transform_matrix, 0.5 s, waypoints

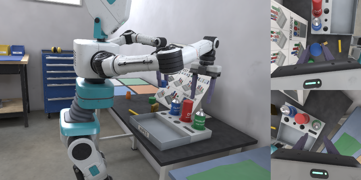R 484 -366 204, 0 0 -100, 45 -89 1, 70. L 463 -28 185, 8 -23 -97, -95 -32 0, 49. Base. Camera -149 -1114 489, 35 89 -28, 94 -35 8
right matrix: 0.891 0.454 0.003 0.484 0.454 -0.891 -0.004 -0.366 0.001 0.005 -1.000 0.204; gripper: 0.070
left matrix: 0.306 -0.949 0.076 0.463 -0.921 -0.316 -0.228 -0.028 0.240 0.000 -0.971 0.185; gripper: 0.049
base: 0.000 0.000 0.000

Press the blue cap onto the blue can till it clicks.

right matrix: 0.891 0.454 0.002 0.484 0.454 -0.891 -0.003 -0.366 0.001 0.004 -1.000 0.204
left matrix: 0.283 -0.956 0.074 0.487 -0.928 -0.292 -0.231 -0.159 0.243 -0.004 -0.970 0.181; gripper: 0.048
